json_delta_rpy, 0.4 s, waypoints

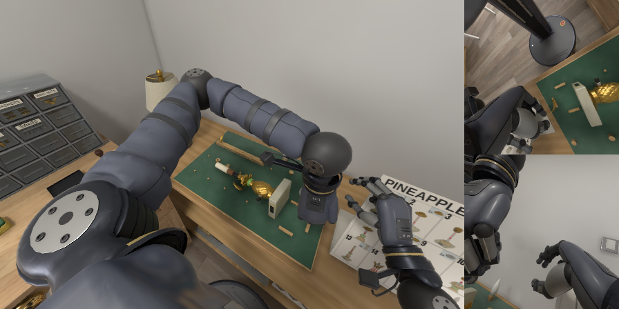R 496 -49 239, 63 63 -46, 48 15 86, 30, tips 15 24 125, 24 69 125, 6 69 125, -10 40 67, -21 39 60. L 417 28 211, 70 -2 -71, 68 33 66, 1, tips 14 -34 125, 16 -55 126, 7 -43 71, -10 -40 64, -21 -40 58. Base. Camera 114 51 611, 55 44 -71, 63 -78 0

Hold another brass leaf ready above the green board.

{"right": {"position": {"x": -24.1, "y": -13.7, "z": -13.0}, "rotation": {"roll": 0.3, "pitch": -0.3, "yaw": -17.3}, "thumb": {"thumb_x": 0.1, "thumb_y": -0.2, "thumb_z": -0.4}, "index": {"index_x": 0.0, "index_y": -0.5, "index_z": 0.0}, "middle": {"middle_x": 0.0, "middle_y": -0.3, "middle_z": 0.0}, "ring": {"ring_x": -0.1, "ring_y": 0.2, "ring_z": -0.4}, "little": {"little_x": -0.1, "little_y": 0.1, "little_z": -0.4}}, "left": {"position": {"x": -23.6, "y": 16.2, "z": 19.0}, "rotation": {"roll": -0.2, "pitch": 0.1, "yaw": 1.7}, "grip": 0.17, "thumb": {"thumb_x": 0.0, "thumb_y": 8.7, "thumb_z": -1.0}, "index": {"index_x": -1.7, "index_y": -12.7, "index_z": -0.9}, "middle": {"middle_x": 0.0, "middle_y": 0.0, "middle_z": 1.5}, "ring": {"ring_x": 0.0, "ring_y": 0.0, "ring_z": 2.0}, "little": {"little_x": 0.0, "little_y": 0.0, "little_z": 1.0}}}
